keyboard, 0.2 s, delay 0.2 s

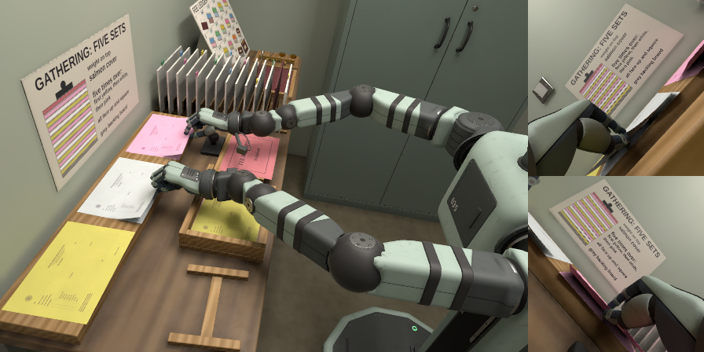R -142 558 844, -70 71 6, -71 -70 7, 0, tips 13 33 105, 13 47 105, 5 37 63, -8 34 55. L -177 556 618, -70 70 11, 70 71 -10, 0, tips 13 -31 105, 14 -43 105, 5 -37 62, -8 -34 55. Base. Camera 610, 7 63 78, 99 -11 0

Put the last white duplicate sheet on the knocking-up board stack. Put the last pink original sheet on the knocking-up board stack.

R> a3 r14 w1 thumb 0 3 -1 index 0 -2 -1 L> a3 r14 thumb 0 1 -2
